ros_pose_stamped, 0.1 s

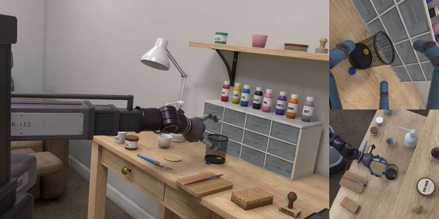R 474 -635 870, 70 -62 -34, -44 -76 47, 109, tips 0 -63 147, 54 31 147, -54 31 147. Camera -713 -530 1195, 98 6 -20, 8 -99 10
pose: {position: {x: 0.4736, y: -0.6353, z: 0.8695}, orientation: {x: 0.816, y: -0.082, z: 0.465, w: 0.334}}
gripper: {position: 0.1087}
thumb: {thumb_x: 0.0000, thumb_y: -0.0626, thumb_z: 0.1466}
index: {index_x: 0.0542, index_y: 0.0311, index_z: 0.1468}
middle: {middle_x: -0.0537, middle_y: 0.0309, middle_z: 0.1468}

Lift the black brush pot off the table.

pose: {position: {x: 0.4844, y: -0.6445, z: 0.8674}, orientation: {x: 0.818, y: -0.082, z: 0.462, w: 0.332}}
gripper: {position: 0.1089}
thumb: {thumb_x: 0.0000, thumb_y: -0.0628, thumb_z: 0.1466}
index: {index_x: 0.0542, index_y: 0.0310, index_z: 0.1467}
middle: {middle_x: -0.0540, middle_y: 0.0310, middle_z: 0.1468}
